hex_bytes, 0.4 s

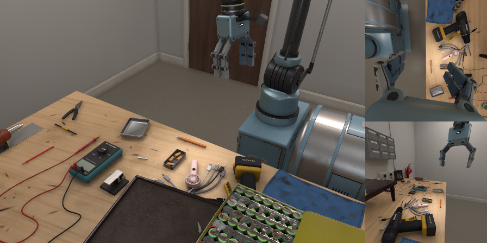R 154 392 816, 11 99 -11, -72 0 -69, 106. Camera 694, 0 58 81, 100 0 0

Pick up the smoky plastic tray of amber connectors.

6BD9339E6731A09AF83E4
